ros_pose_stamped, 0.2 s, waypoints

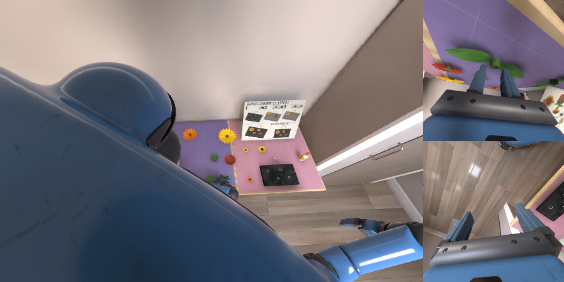R 488 -416 236, 0 0 -100, 0 100 0, 94. L 289 197 31, 25 60 -77, -92 38 0, 34. Base. Head 45 60. Camera 77 47 954, 35 35 -87, 71 -71 0
right_pose: {position: {x: 0.4885, y: -0.4157, z: 0.2356}, orientation: {x: 0.000, y: -1.000, z: 0.000, w: 0.000}}
right_gripper: {position: 0.0940}
left_pose: {position: {x: 0.2891, y: 0.1966, z: 0.0315}, orientation: {x: -0.523, y: 0.781, z: 0.190, w: 0.285}}
left_gripper: {position: 0.0337}
base: {forward: 0.0000, left: 0.0000, turn_left: 0.000}
head: {pan: 0.787, tilt: 1.046}

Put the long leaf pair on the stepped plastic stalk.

right_pose: {position: {x: 0.4886, y: -0.4158, z: 0.2355}, orientation: {x: 0.000, y: -1.000, z: 0.000, w: 0.000}}
left_pose: {position: {x: 0.2885, y: 0.1973, z: 0.0262}, orientation: {x: -0.523, y: 0.781, z: 0.190, w: 0.285}}
base: {forward: 0.0001, left: -0.0001, turn_left: 0.000}
